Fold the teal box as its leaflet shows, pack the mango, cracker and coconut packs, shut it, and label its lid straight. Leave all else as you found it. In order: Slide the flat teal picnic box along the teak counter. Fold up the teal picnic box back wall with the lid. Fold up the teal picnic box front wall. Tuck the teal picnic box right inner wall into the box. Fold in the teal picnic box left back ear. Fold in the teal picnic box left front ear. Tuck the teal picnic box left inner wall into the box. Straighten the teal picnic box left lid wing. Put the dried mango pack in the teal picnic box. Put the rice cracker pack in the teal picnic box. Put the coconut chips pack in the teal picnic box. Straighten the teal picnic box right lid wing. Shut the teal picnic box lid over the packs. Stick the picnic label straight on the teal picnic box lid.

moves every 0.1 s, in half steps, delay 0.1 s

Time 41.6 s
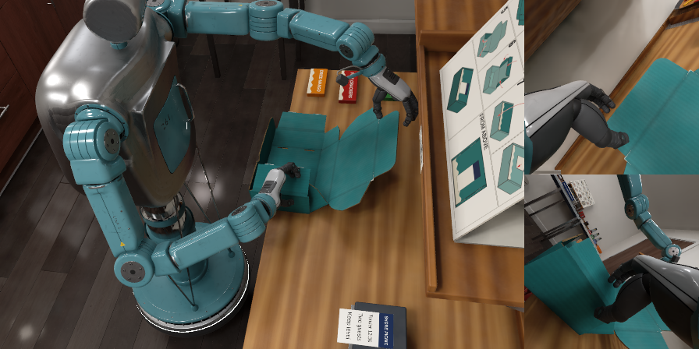C550 R494759452551576540519445581055t515512624i521582625m504582625e401754402 L561730480505600497412506548054t515488624i521418625m504418625e486690543

L460520502496500491500
L441492497491500485500
Ri500498501 L428466490487500478500
L422456484486500474500e497502567
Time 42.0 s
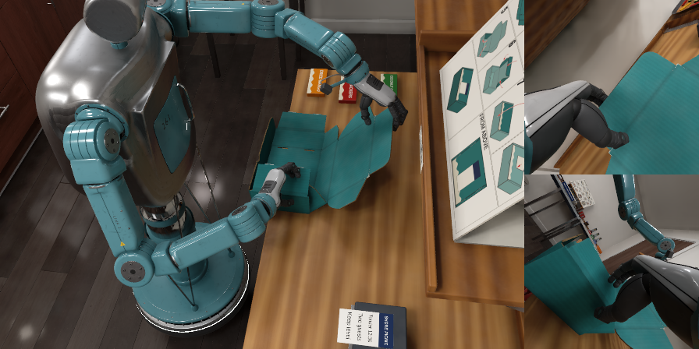C550 R494759452551576540519445581055t515512624i521581625m504582625e401754402 L552731479514599492413516547054t515488624i521418625m504418625e486696554

L418460483485500471500
R502502500i500498500 L417464485484500473500
L417468487485502478500
L416468491490502483500
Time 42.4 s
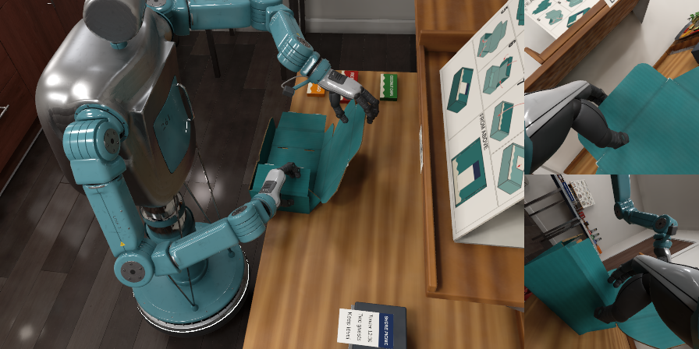C550 R494759452551576540519445581055t515512624i521581626m504582625e401754402 L536722476535592481419539543054t515488624i521418625m504418625e486698566

L415472493495500488500e499498506
Ri500499499 L415476495497500495500e501492496
L417480495i501501501e502492490
L428488498e503494486
